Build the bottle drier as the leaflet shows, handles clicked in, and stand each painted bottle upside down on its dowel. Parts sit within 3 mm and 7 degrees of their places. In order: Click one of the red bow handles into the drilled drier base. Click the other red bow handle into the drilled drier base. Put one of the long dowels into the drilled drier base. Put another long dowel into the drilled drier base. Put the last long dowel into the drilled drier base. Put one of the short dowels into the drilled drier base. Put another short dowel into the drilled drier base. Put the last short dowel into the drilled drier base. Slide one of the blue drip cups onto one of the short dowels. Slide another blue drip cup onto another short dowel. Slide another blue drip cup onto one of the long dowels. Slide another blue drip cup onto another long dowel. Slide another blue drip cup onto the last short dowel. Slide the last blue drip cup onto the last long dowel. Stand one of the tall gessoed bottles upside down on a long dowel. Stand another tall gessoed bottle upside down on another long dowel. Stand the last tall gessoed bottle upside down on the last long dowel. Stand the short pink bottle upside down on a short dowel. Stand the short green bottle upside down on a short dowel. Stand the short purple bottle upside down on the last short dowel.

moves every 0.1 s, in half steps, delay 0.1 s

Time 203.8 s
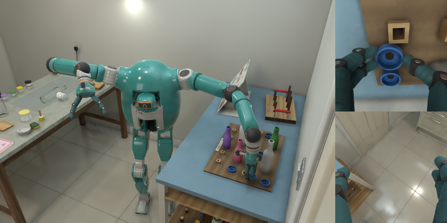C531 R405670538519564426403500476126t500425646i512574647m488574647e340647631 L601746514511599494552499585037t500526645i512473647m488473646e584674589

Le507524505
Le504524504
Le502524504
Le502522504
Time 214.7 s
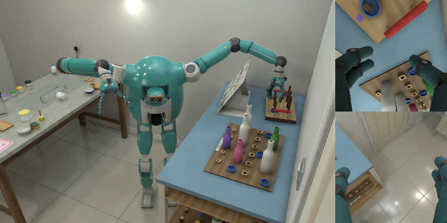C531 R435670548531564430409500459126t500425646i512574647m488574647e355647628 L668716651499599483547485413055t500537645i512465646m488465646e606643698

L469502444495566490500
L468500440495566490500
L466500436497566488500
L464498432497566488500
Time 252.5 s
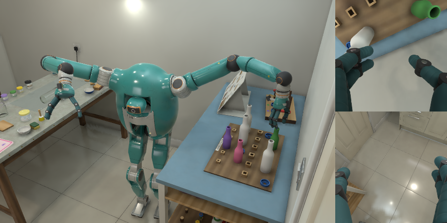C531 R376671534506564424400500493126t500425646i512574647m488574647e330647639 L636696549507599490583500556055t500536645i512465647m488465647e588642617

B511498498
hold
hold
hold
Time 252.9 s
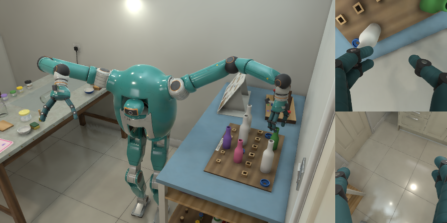C531 R373670531505564424400500493126t500425646i512574647m488574647e327647634 L633696545506599490583500555055t500536645i512465647m488465647e585642610

hold
hold
hold
hold
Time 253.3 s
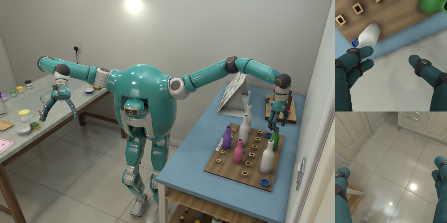C531 R373670531505564424400500493126t500425646i512574647m488574647e327647635 L633696545506599490583500555055t500536645i512465647m488465647e585642610

L494502481500502500500
L485502458500504500500
L480502439502508499500
L476502428502508499500
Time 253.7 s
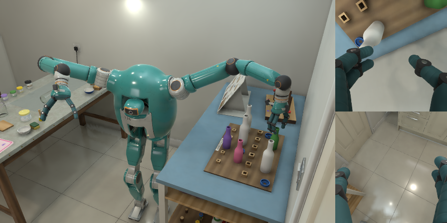C531 R373670532505564424400500493126t500425646i512574647m488574647e327647635 L631696539506599490585500553055t500536645i512465647m488465647e585643607

L471518425500508500500
R500500500 L470538428500508500500
L468556434500508500500
L468568441498508501500
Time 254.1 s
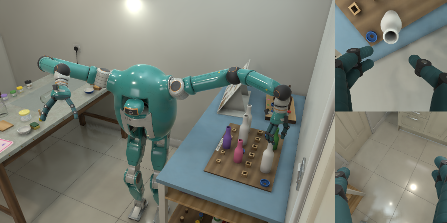C531 R373670532505564424400500493126t500425646i512574647m488574647e327647635 L625701523505599490588500548055t500536645i512465647m488465647e586650594

L467574447498506499500
L469576453499506498500
L471576461500508500500
L475574466498506501500
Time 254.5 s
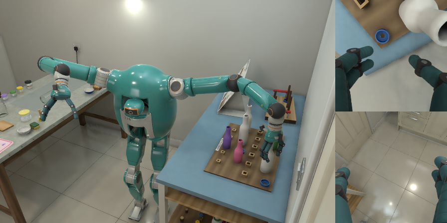C531 R373670532505564424400500493126t500425646i512574647m488574647e327647635 L618718511505599490590500543055t500536645i512465647m488465647e585658587

L482566476498506501500
L489554484
L496542493500502500500
L498532499
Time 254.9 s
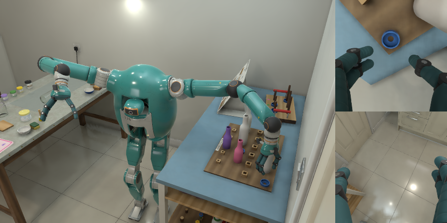C531 R373670532505564424400500493126t500425646i512574647m488574647e327647635 L615731506504599489592500540055t500536645i512465647m488465647e585664582

L500518500
L501508502
L500504500
hold
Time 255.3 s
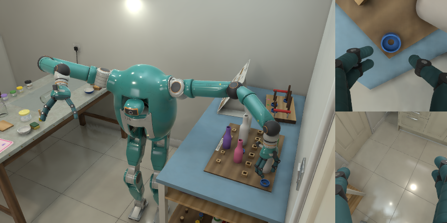C531 R373670532505564424400500493126t500425646i512574647m488574647e327647635 L615735506504599489592500540055t500536645i512465647m488465647e585665581

L500500500
hold
L500502500
L499520498
L501540496499500498500
L501552498
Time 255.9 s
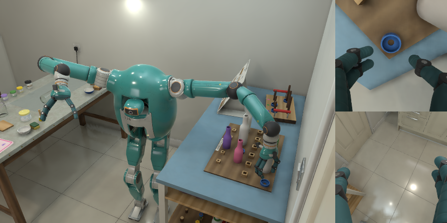C531 R373670532505564424400500493126t500425646i512574647m488574647e327647635 L615737506505599489592500540055t500536645i512465647m488465647e585666581

L500554500
L500544500
L500532500
L501516502
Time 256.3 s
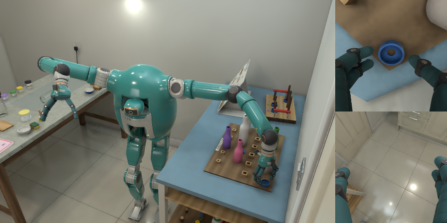C531 R373670532505564424400500493126t500425646i512574647m488574647e327647635 L615748506505599489592500540055t500536645i512465647m488465647e585670579

hold
hold
Lt500496500i500504500m500504500
Lt500495500i500505500m500505500
Lt500495500i500505500m500505500
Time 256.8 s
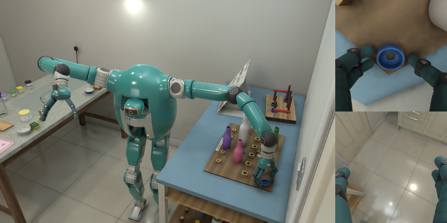C531 R373670532505564424400500493126t500425646i512574647m488574647e327647635 L615750506505599489592500540054t500536645i512465647m488465647e585671579

Lt500495500i500505500m500505500
Lt500495500i500505500m500505500
Lt500495500i500506500m500506500
Lt500495500i500506500m500506500
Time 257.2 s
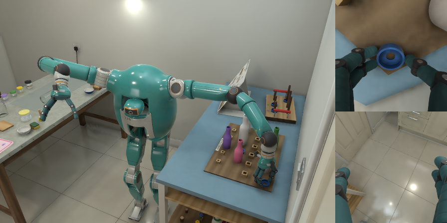C531 R373670532505564424400500493126t500425646i512574647m488574647e327647635 L615750506505599489592500540040t500529645i512472647m488472647e585671579

Lt500501500i500506500m500501500
Lt500497499i500502499m500502499
Lt500493498i500503498m500504498
Lt500491498m500505499
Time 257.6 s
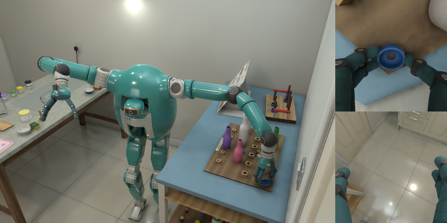C531 R373670532505564424400500493126t500425646i512574647m488574647e327647635 L615750506505599489592500540037t500529646i512475647m488474647e585671579

Li500504499m500505499
hold
Li500505499
Lt500494499m500506499
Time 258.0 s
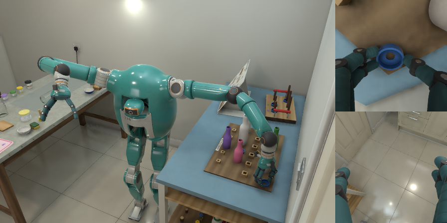C531 R373670532505564424400500493126t500425646i512574647m488574647e327647635 L615750506505599489592500540036t500527645i512474646m488473647e585671579

L499496498
L499480498
L500458500
L500436500
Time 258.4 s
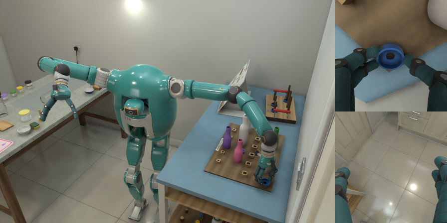C531 R373670532505564424400500493126t500425646i512574647m488574647e327647635 L615747506505599489592500540036t500527646i512475646m488474647e585671579

L500422500498502501500
L502412501
L505406503500504500500
L508404506498504501500
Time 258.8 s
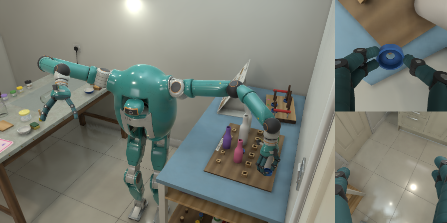C531 R373670532505564424400500493126t500425646i512574647m488574647e327647635 L615729506505599488592500538036t500527646i512475646m488474647e585664582

L512408511498504499500
L520416519496506499500
L526426525496510499500
L538438537493512498500
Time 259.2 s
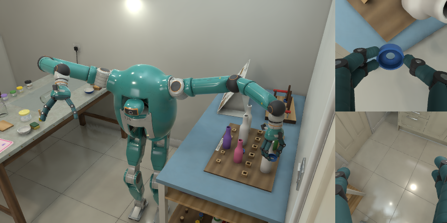C531 R373670532505564424400500493126t500425646i512574647m488574647e327647635 L619709509505599485594500534036t500527646i512475646m488474647e585658586

L545450545491514498500
L542456544493514498500
L536460535493512496500
L524464524495510497500e502490520
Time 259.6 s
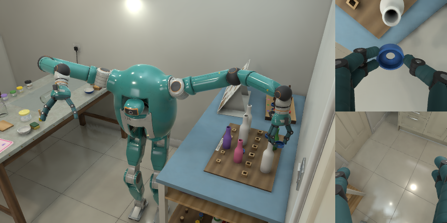C531 R373670532505564424400500493126t500425646i512574647m488574647e327647635 L627698518505598479597501524036t500527646i512475646m488474647e586651593

L515470514498506499500e502500508
L506484505
hold
hold
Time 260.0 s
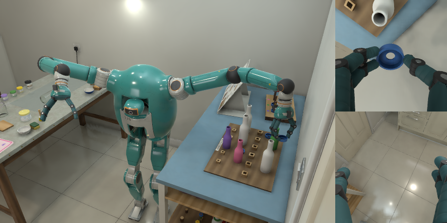C531 R373670532505564424400500493126t500425646i512574647m488574647e327647635 L630693521505597476598500521036t500527646i512475646m488474647e586650595

hold
L500500500 B499500501
B491501507
B477502517
L504498507498500501500 B462503529
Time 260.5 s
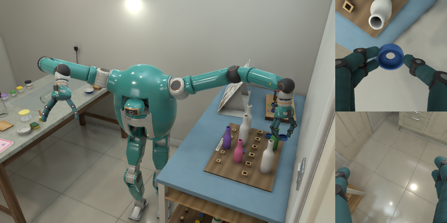C531 R375671531506565424400500492126t500425646i512574647m488574647e328647635 L632693525506597477598500522036t500527646i512475646m488474647e587650598

B451503537
B447503540
B450503537
B460502530
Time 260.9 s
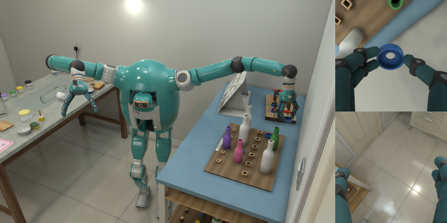C531 R394670543514564425402500482126t500425646i512574647m488574647e336647640 L650693561508597477595500532036t500527646i512475646m488474647e597650630

B474501520
B489501510
B493505508
B484512516
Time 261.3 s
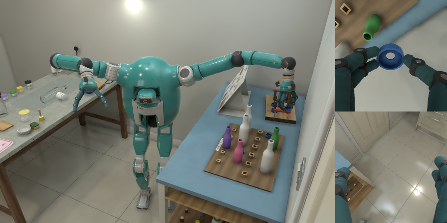C531 R405670552518564425403500476126t500425646i512574647m488574647e341647644 L659693587509597477593500538036t500527646i512475646m488474647e602650651

B470520528
B460525537
B456527540
B459525538
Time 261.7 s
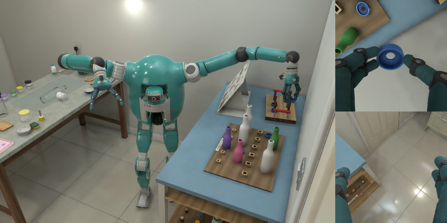C531 R427670558526564428406500467126t500425646i512574647m488574647e352647644 L677693617511597478589500546036t500527646i512475646m488474647e612650672

B467521531
B478514521
B490506509
hold
